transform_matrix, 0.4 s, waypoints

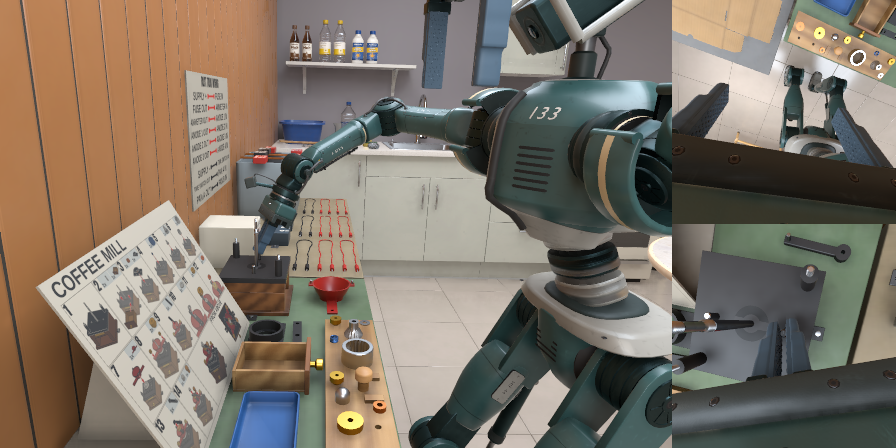R 536 -359 877, 44 12 -89, 27 -96 -1, 7. L 350 261 1249, 0 0 -100, 0 -100 0, 110. Base. Camera 533 688 1224, -16 -95 -26, -99 16 3
right matrix: 0.860 0.265 0.437 0.536 0.234 -0.964 0.125 -0.359 0.454 -0.005 -0.891 0.877; gripper: 0.007
left matrix: 1.000 0.000 0.000 0.350 0.000 -1.000 0.000 0.261 0.000 0.000 -1.000 1.249; gripper: 0.110
base: 0.000 0.000 0.000

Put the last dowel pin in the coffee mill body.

right matrix: 0.862 0.265 0.433 0.535 0.237 -0.964 0.118 -0.359 0.449 0.001 -0.894 0.868; gripper: 0.000
left matrix: 1.000 0.000 0.000 0.350 0.000 -1.000 0.000 0.261 0.000 0.000 -1.000 1.248
